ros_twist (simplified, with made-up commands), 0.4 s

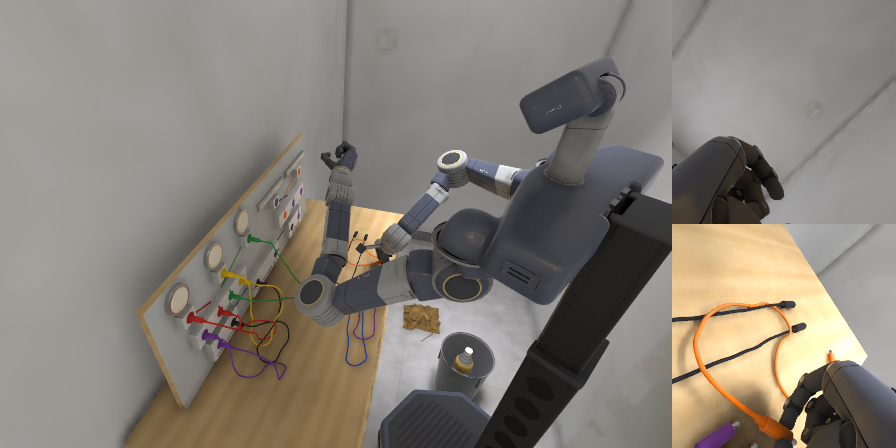R 449 -34 22, -7 -12 -99, 85 -53 0, 0, tips 18 36 105, 20 57 108, 7 43 68, -10 40 61, -21 39 55. L 665 25 388, 98 -11 19, 11 99 0, 11, tips 17 -28 106, 17 -66 108, 6 -43 75, -10 -40 66, -22 -39 59. Base. Camera -124 721 878, 59 -54 -59, -66 -75 2

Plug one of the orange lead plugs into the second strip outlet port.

right_twist: {linear: {x: 0.069, y: 0.022, z: 0.099}, angular: {x: 0.04, y: -0.02, z: 0.86}}
right_gripper: {position: 0.000}
right_thumb: {thumb_x: 0.000, thumb_y: 0.002, thumb_z: 0.001}
right_index: {index_x: 0.000, index_y: 0.000, index_z: 0.000}
right_middle: {middle_x: 0.000, middle_y: 0.001, middle_z: -0.007}
right_ring: {ring_x: 0.000, ring_y: 0.001, ring_z: -0.003}
right_little: {little_x: -0.002, little_y: 0.003, little_z: -0.006}
left_twist: {linear: {x: -0.008, y: 0.002, z: -0.002}, angular: {x: 0.00, y: 0.00, z: 0.00}}
left_gripper: {position: 0.011}
left_thumb: {thumb_x: 0.000, thumb_y: 0.000, thumb_z: 0.000}
left_index: {index_x: 0.000, index_y: 0.000, index_z: 0.000}
left_middle: {middle_x: 0.000, middle_y: 0.000, middle_z: 0.000}
left_ring: {ring_x: 0.000, ring_y: 0.000, ring_z: 0.000}
left_little: {little_x: 0.000, little_y: 0.000, little_z: 0.000}
cmd_vel: {linear: {x: 0.000, y: 0.000}, angular: {z: 0.000}}
